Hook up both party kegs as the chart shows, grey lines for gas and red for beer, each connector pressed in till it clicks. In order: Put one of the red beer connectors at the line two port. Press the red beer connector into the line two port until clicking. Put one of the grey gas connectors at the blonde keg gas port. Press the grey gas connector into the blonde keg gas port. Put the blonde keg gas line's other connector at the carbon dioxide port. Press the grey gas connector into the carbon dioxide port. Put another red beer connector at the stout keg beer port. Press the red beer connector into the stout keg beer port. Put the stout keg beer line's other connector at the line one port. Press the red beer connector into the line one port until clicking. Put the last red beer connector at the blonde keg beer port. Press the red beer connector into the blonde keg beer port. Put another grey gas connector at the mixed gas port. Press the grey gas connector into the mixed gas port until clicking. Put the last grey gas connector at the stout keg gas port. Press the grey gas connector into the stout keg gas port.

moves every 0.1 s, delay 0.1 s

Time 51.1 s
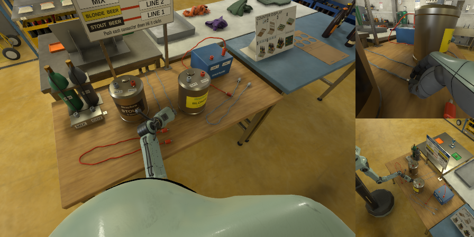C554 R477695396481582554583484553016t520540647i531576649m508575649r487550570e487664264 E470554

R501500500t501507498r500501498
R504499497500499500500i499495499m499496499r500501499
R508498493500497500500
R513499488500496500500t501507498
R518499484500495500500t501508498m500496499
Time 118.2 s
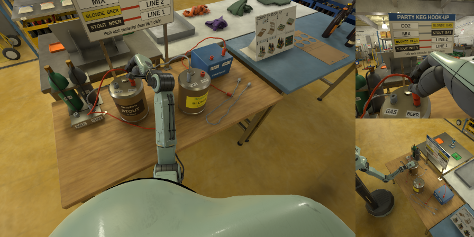C554 R442621403429564529502461592001t519540649i531560650m509561650r487549579e490653293 E470554

Rr500500496
Rr500500497
Rr500500497
Rt504531487r500501497
Rr500501497
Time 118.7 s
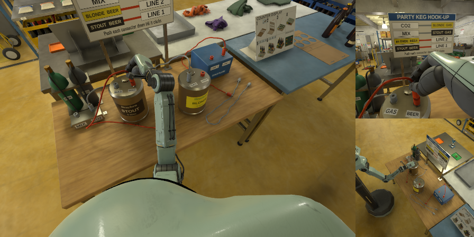C554 R442621403429564529502461592000t519543649i529559650m508562650r487549573e490653293 E470554

Rr500501497
Rr500501497
Rr500501497
R500503501r500501498
R502505500r500501499
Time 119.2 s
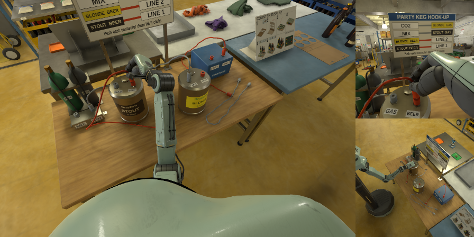C554 R442622403429564529502461592000t519543649i529559650m508562650r486551568e490653293 E470554

R503510500
R501515502
R500518503
R500520504
R499518504
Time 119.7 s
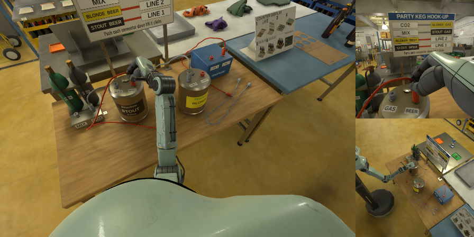C554 R443624404429564529502460592000t519544648i529559650m509563650r486551567e490654292 E470554

hold
Ri497485494
hold
hold
R499517503i498484493
